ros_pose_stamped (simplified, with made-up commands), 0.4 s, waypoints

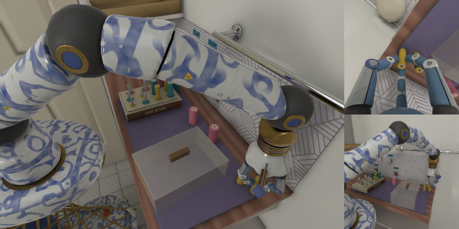R 661 -120 65, 10 3 -99, -41 91 -1, 19, tips 0 -17 147, 15 9 147, -16 9 147. Base. Camera 430 -358 523, 5 75 -66, 99 -10 -3
pose: {position: {x: 0.6605, y: -0.1205, z: 0.0650}, orientation: {x: -0.208, y: 0.977, z: 0.006, w: 0.052}}
gripper: {position: 0.0192}
thumb: {thumb_x: 0.0000, thumb_y: -0.0167, thumb_z: 0.1468}
index: {index_x: 0.0154, index_y: 0.0090, index_z: 0.1468}
middle: {middle_x: -0.0159, middle_y: 0.0089, middle_z: 0.1467}
base: {forward: 0.0000, left: 0.0000, turn_left: 0.000}

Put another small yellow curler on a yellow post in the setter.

pose: {position: {x: 0.6602, y: -0.1205, z: 0.0811}, orientation: {x: -0.208, y: 0.977, z: 0.006, w: 0.052}}
gripper: {position: 0.0001}
thumb: {thumb_x: 0.0000, thumb_y: -0.0035, thumb_z: 0.1404}
index: {index_x: -0.0009, index_y: -0.0010, index_z: 0.1373}
middle: {middle_x: 0.0005, middle_y: -0.0003, middle_z: 0.1373}
base: {forward: 0.0000, left: 0.0001, turn_left: 0.000}
